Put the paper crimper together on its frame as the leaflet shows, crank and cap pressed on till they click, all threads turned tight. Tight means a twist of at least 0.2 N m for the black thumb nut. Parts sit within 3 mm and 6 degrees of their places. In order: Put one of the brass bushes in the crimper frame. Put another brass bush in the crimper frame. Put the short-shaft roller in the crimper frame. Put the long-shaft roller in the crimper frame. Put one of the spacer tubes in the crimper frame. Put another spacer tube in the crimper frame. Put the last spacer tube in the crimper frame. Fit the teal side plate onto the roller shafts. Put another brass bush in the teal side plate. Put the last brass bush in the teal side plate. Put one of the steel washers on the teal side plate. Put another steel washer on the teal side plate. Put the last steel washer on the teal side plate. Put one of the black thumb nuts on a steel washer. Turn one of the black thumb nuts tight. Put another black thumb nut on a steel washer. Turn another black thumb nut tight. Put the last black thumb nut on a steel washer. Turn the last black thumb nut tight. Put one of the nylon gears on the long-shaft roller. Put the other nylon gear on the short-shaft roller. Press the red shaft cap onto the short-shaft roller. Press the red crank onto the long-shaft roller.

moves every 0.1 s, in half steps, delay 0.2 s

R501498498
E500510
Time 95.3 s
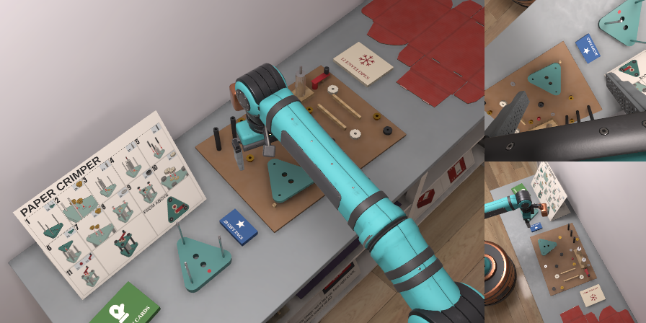C555 R500778443500600500406500465110

E500536
E499570
E499598
E499610
E499599
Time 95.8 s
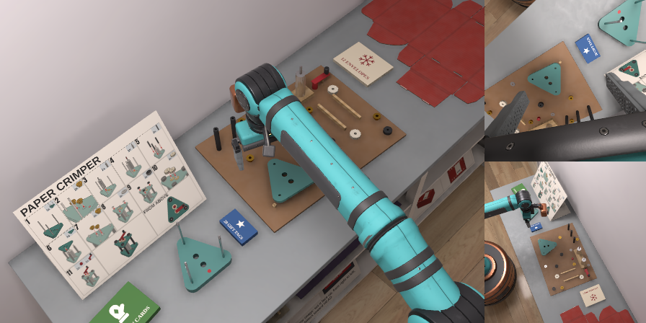C555 R500778443500600500406500465110

E499569
hold
hold
hold
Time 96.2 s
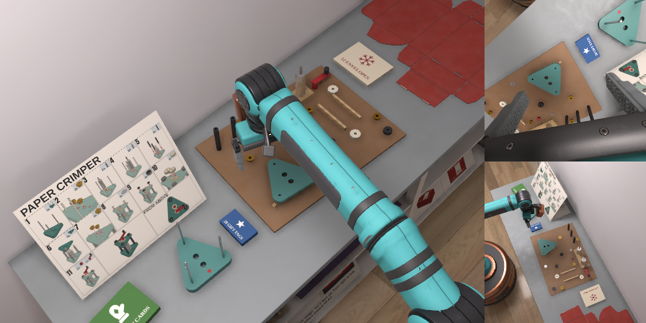C555 R499778443500600500406500465110

hold
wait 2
R500512511500494500500
R495530526500486500500
R489556545500472500500
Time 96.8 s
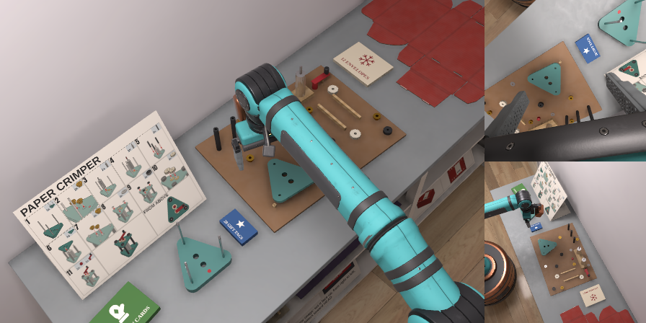C555 R499778443500600500406500465110

R484576562500458500460
R481594577500442500460
R479608588500426500460
R478616595500414500461
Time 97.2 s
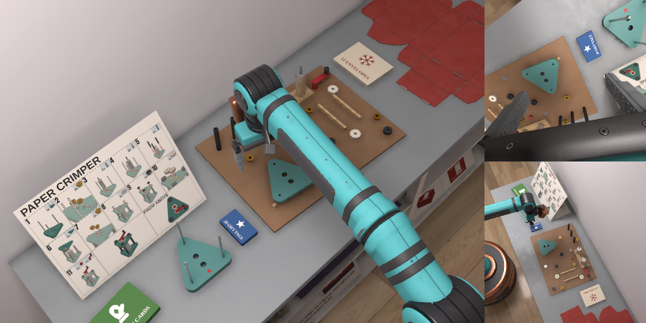C555 R497787450500600500413500451087

R478618597502406501500
R477618596501402501500
R476618597501400502500
R475618597501402502500
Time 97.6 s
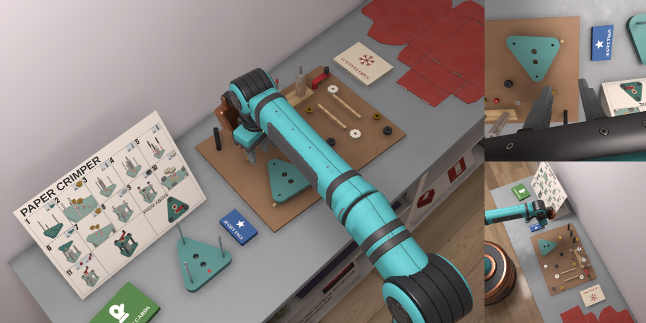C555 R494805465500600499445500417037

R476618598501408502500
R477612592500420500500
R481600583502434500500
R484582568502452500500
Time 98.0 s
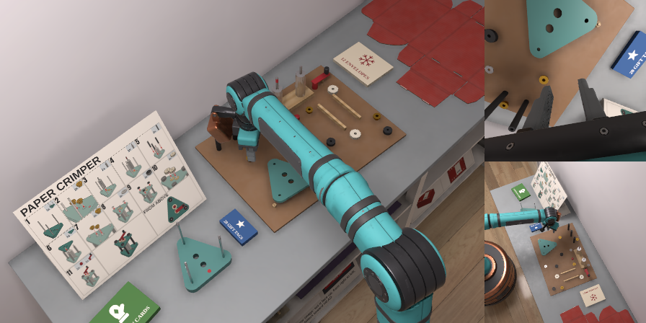C555 R489827483500600499500499400037

R489562551502466500500
R493538531
hold
hold
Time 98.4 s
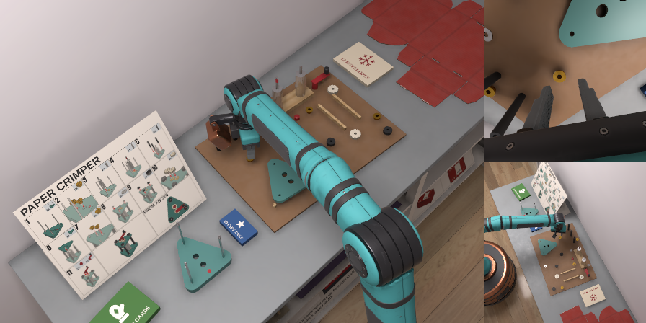C555 R487838492500600500522500402037

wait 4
R502496499
R503494497
hold
hold
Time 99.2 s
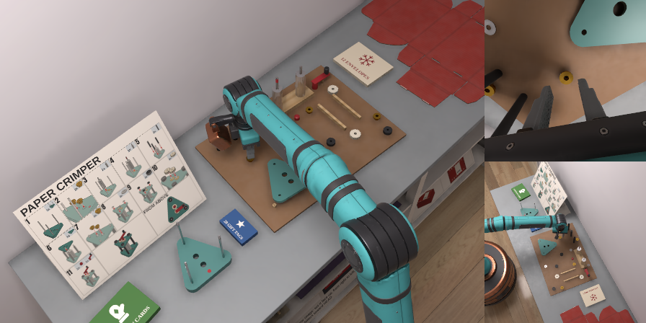C555 R486839493500600500524500403037

hold
hold
R502512499
R503526497
R503542497
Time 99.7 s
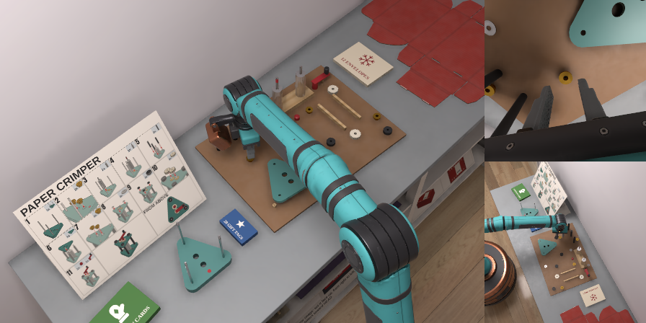C555 R487839493500600500524500403037

R502546499
R502538499
R502530499
hold
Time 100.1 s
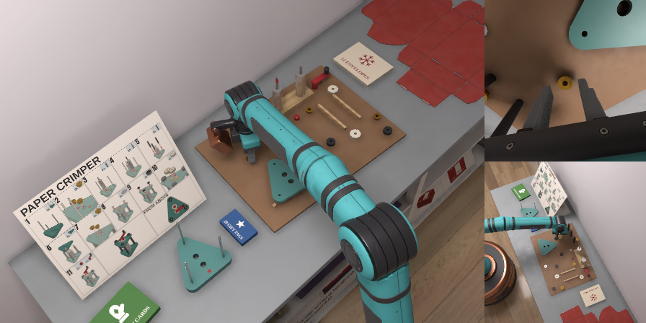C555 R487845493500600500524500403037

hold
R500500498
R500498498500500502481
hold
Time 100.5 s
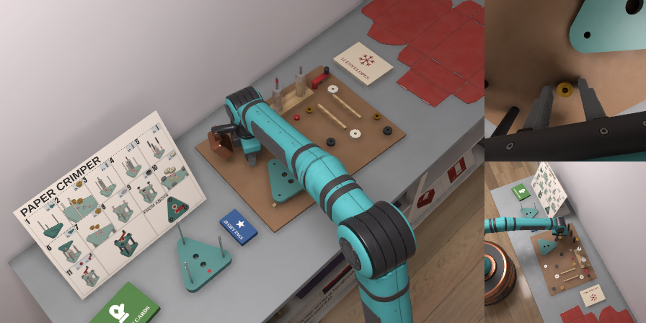C555 R487849493500600500524500403037

hold
hold
hold
hold
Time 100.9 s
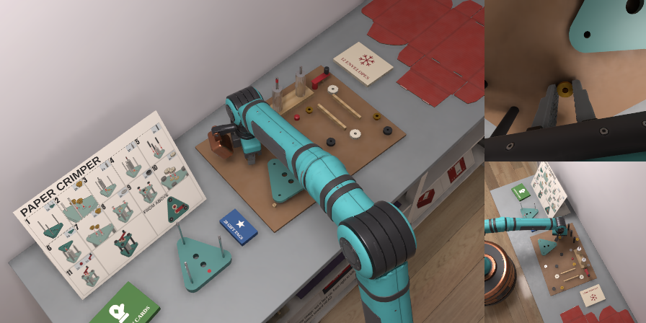C555 R487849493500600500524500403021

R500476498500500500509
R499450494
R494414482
R488390464
R477380433
R464382403
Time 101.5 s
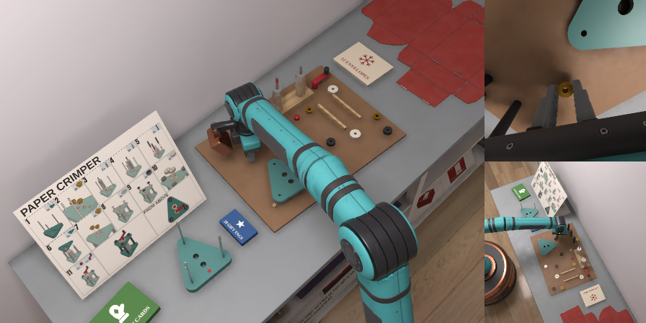C555 R486841491500600500524500403022

R455404374
R447426355
R444450344
R441464337
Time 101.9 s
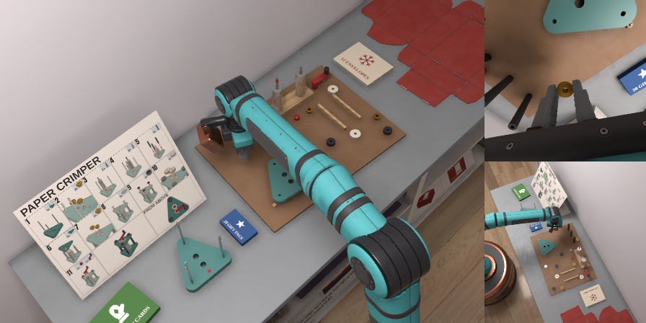C555 R481823476500600500524500403022

R440474335
R438478334
R438482334
R440482335
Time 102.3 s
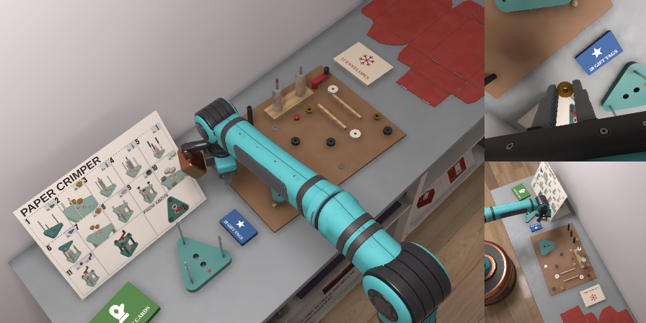C555 R470817448500600501524501403022

R444482342
R449484356
R457486380
R467490407498502500500
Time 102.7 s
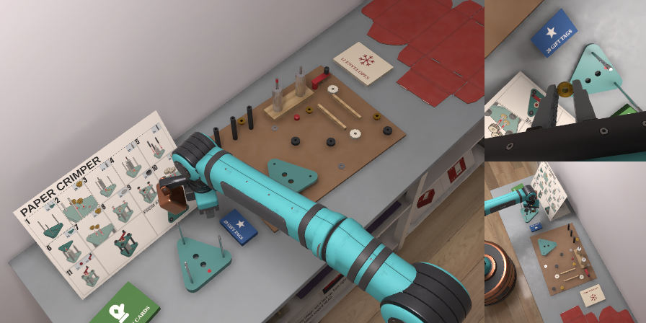C555 R461815425500600501524501403022

R481492442
hold
R498496489
hold
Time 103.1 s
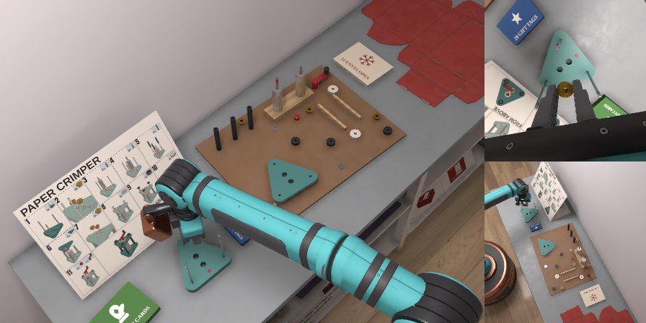C555 R456814411501600500523500403022

hold
R504514499
R509534498
R509558498
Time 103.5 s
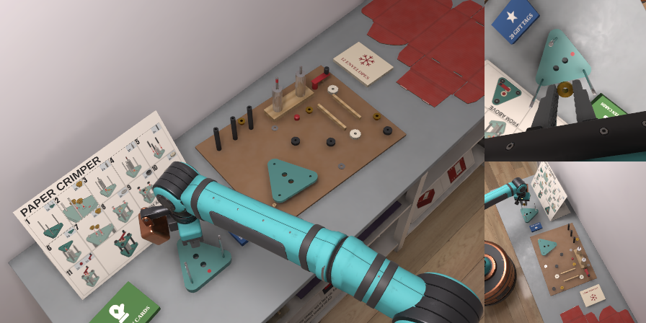C555 R456814411500600500523500403022

R507576497
R504592499
R502598499
R502596499
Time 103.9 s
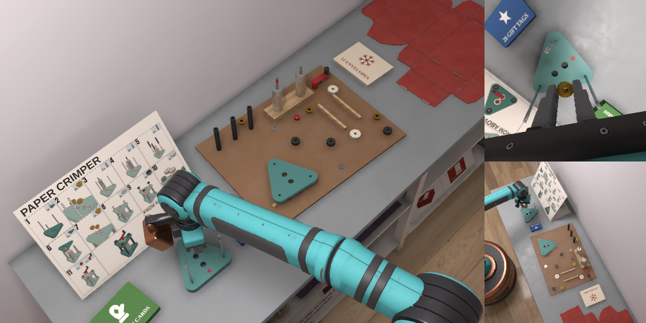C555 R456825411501600500523500403022

R502586499
R502568499
R502550499
R502530499
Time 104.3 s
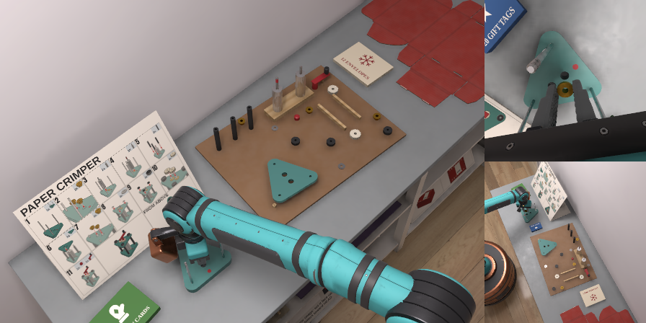C555 R456840411501600500523500403022

hold
hold
hold
hold
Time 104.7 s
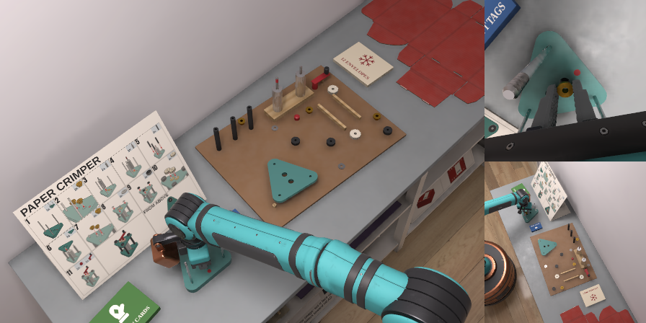C555 R456844411500600500523500403022

R504498501500500502507
R504500501
R504504501
R504508501
R502510499
R502512499
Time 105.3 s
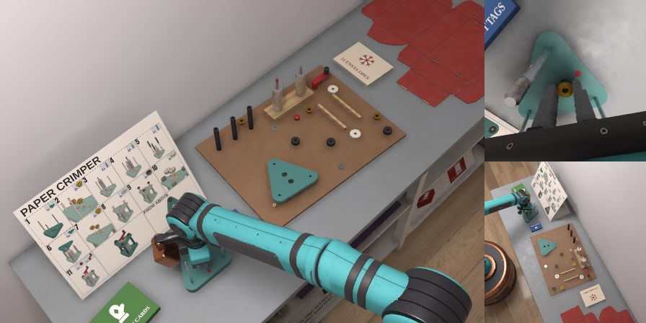C555 R457845411500600499523500403022

R502512499502500500500
R502512500
R502512500
R502508499
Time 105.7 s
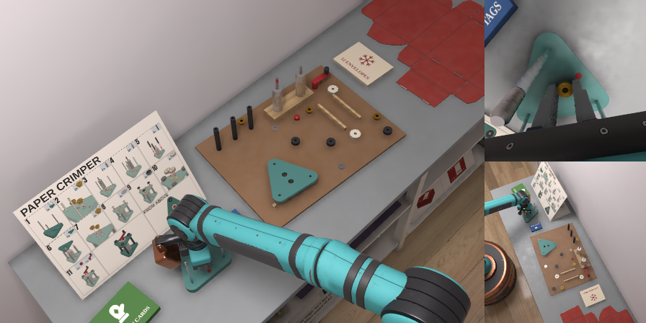C555 R457847411500600500523500403022

R502504499
R502500499500500500507
hold
hold
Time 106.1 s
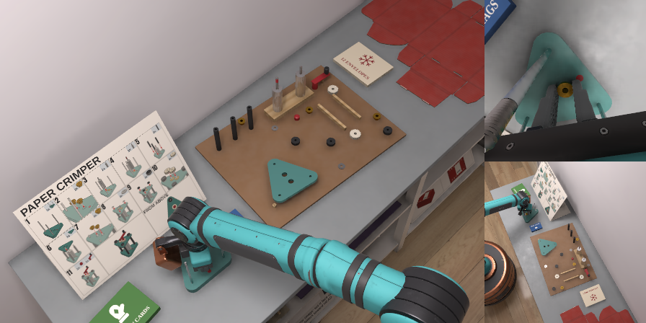C555 R457848411500600500523500403021

hold
hold
R502500499500500500510
R502500499500500500508
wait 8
R502478499
R502452499
R504412501
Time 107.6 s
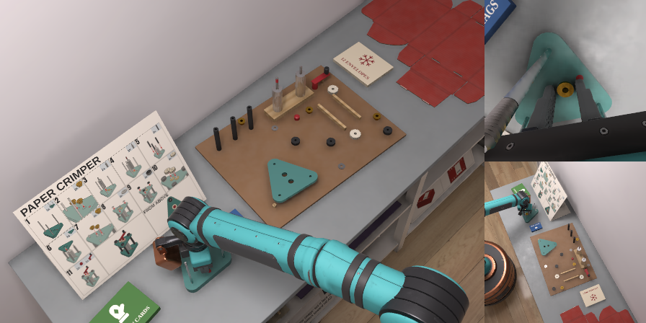C555 R457848411500600500523500403029

R507382504500498500507
R517358514500496500500
R533348526500492500500
R556356549500488500500
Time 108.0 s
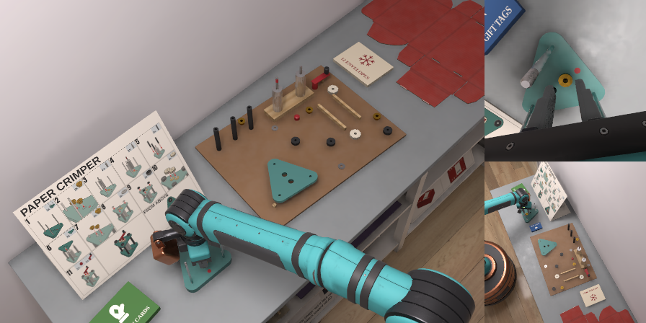C555 R457832412500600500524500403036

R581376570500484500500
R603418593500482500500
R618456608500480500500
R626492615501480498500
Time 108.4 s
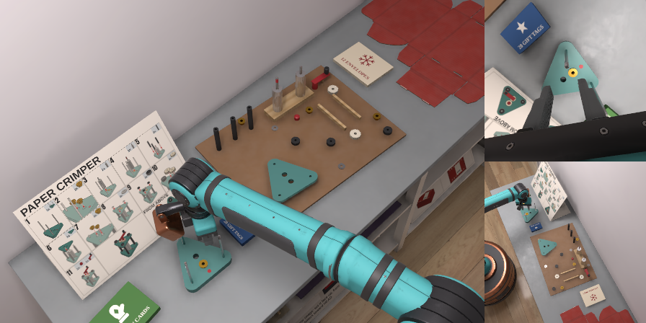C555 R466813419499600500530500405036

R630514619501478498500
R630528617501478498500
R630534618501476498500
R631536618503474499500
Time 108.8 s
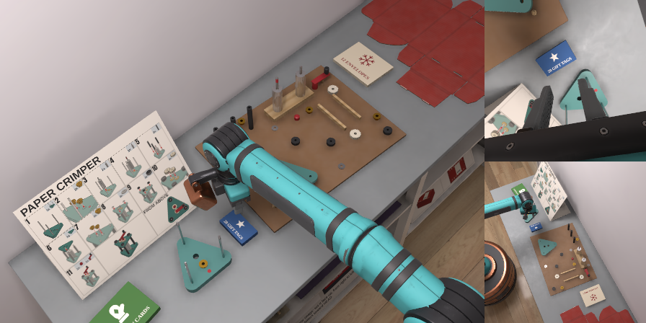C555 R485811437499600499541500409036

R631538617503474499500
R632538618503474499500
R630538618501474498500
R631538618501474498500
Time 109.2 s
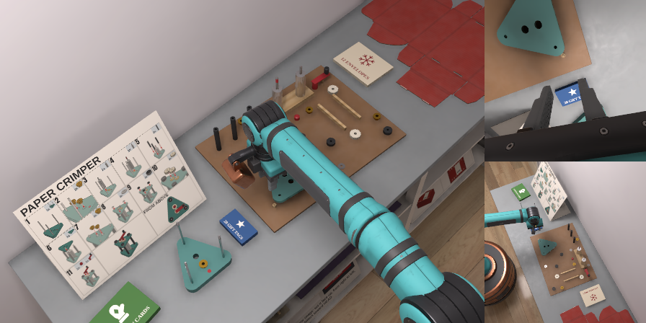C555 R507818458499600500554500416036

R630536618501474498500
R631536619501474498500
R630536619503474497500
R631538617503474497500
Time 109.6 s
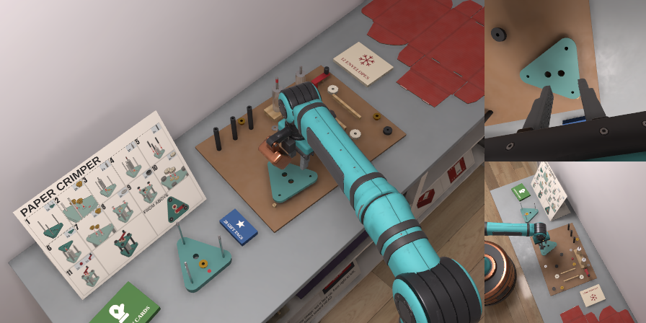C555 R525823475499600499564500424036

R631538618503476497500
R629538617501476499500
R628538618501478499500
R629538618502480499500
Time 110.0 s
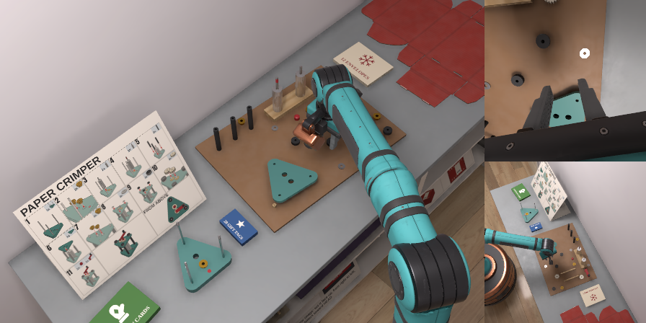C555 R548829496499600500576500434036

R629536617502482499500
R622536610500484497500
R611532602500486497500
R591528583501490497500
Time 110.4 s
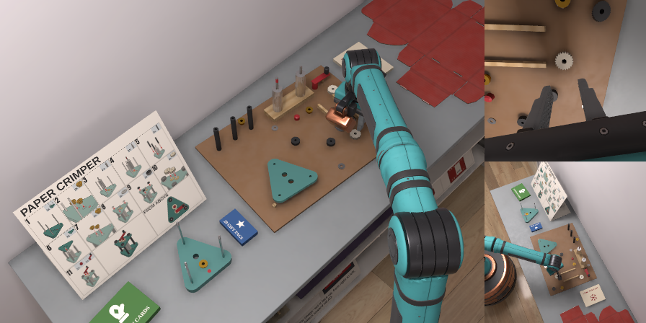C555 R567835514499600500582501443036

R571520563502492499500
R544512538
hold
hold
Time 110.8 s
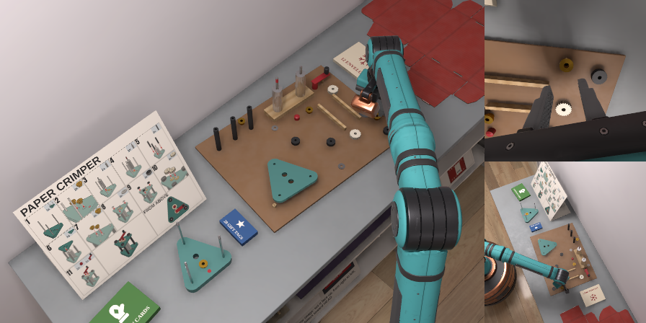C555 R579839525499600500585500447036

hold
hold
hold
hold
R498498497
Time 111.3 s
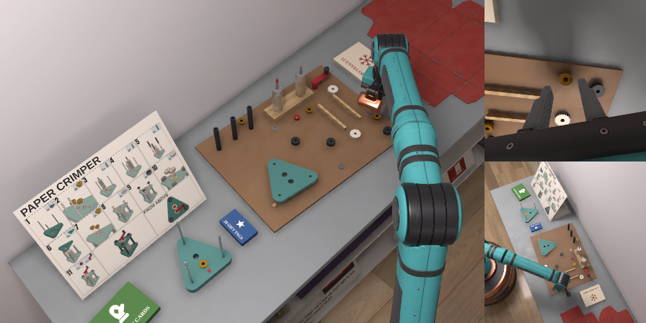C555 R581839527500600500585500448036

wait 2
R498512497
R498526497
R497540495
R498544497
R498538497
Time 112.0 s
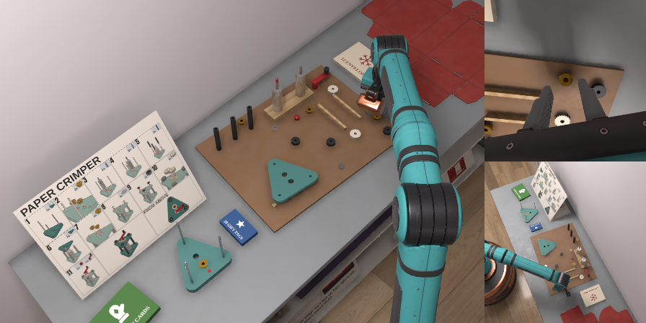C555 R581842527500600500585500448036

R499528498
R499516498
hold
hold
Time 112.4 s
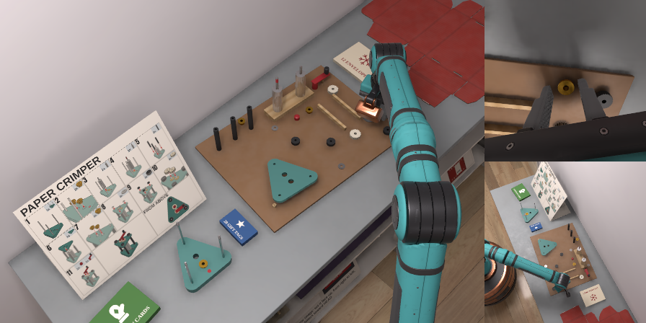C555 R581848527500600500585500448036

R498498497500500500482
hold
hold
hold
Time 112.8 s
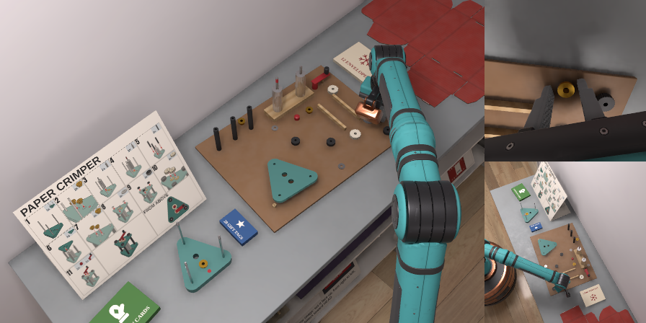C555 R581849527500600500585500448021

hold
R501496497500500500497
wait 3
R488480488500500500496
R474466476500500500509
R446452454502494499500
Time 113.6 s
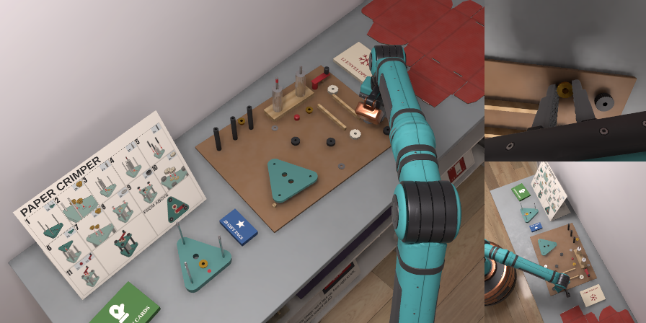C555 R580848526500600500585500447021

R423448432502488499500
R397450413500480500500
R382456398500476500500
R373460389498470501500
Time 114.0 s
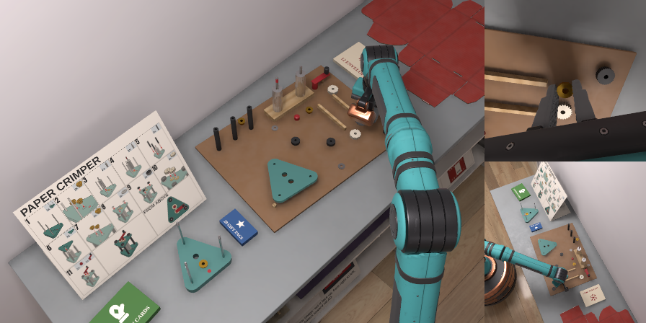C555 R570841518500600500588500452021

R368464385500466500500
R368466384498462501500
R367468383498460501500
R368468384499458503500
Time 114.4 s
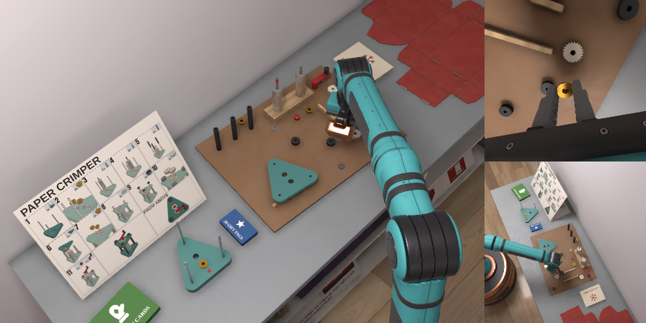C555 R550836500501600501595500468021

R366468384499456502500
R366468384498454502500
R366468383498452500500
R367470384500452500500
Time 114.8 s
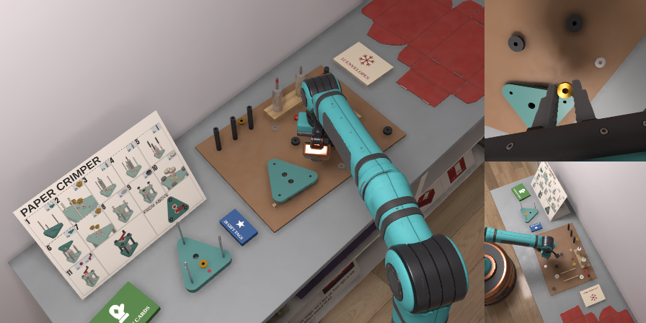C555 R526830480500600500600500494021

R367468383500452502500
R369470385500452502500
R367468385498452502500
R368468384498454502500
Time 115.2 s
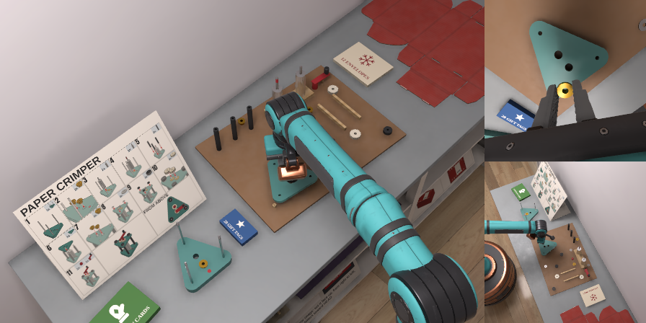C555 R508826464500600501599499517021

R368468384498454501500
R368468386499458502500
R368468386499458502500
R367468385499462502500
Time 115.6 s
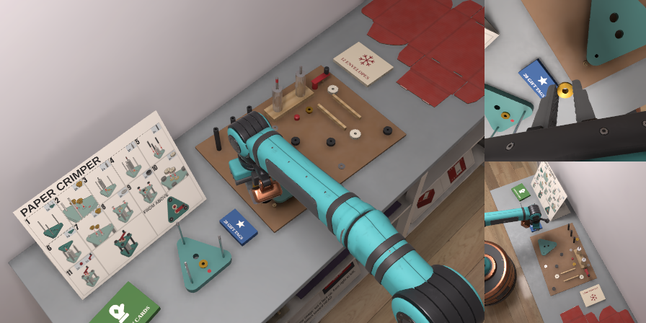C555 R487822446501600501591499541021

R368468385499464502500
R375470389499468502500
R386474399497474501500
R405476417497480500500
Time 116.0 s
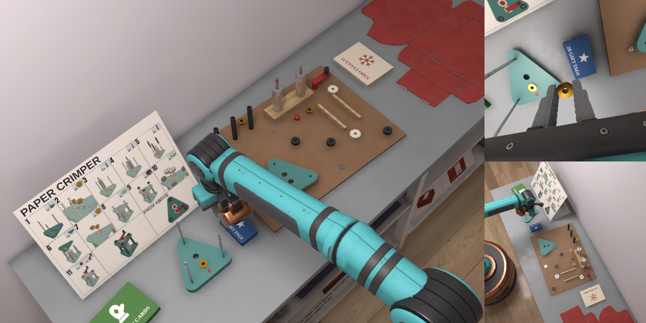C555 R466817428500600501581499558021

R428482436499486502500
R455488460499492502500
R478492479
hold
